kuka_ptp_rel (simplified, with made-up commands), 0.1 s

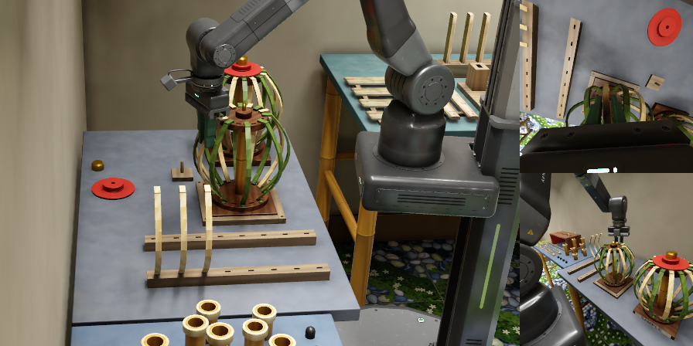R joints -24 37 90 1 54 -9, 521 136 942, -1 0 -100, 55 -84 -1, 15. Torso joints 471. Base. Camera 410 1807 1742, 0 -89 -46, -100 -2 5

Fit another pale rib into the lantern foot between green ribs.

PTP_REL {A1 -0.02, A2 0.08, A3 -0.21, A4 0.00, A5 0.12, A6 0.02}
GRIP(25.4)
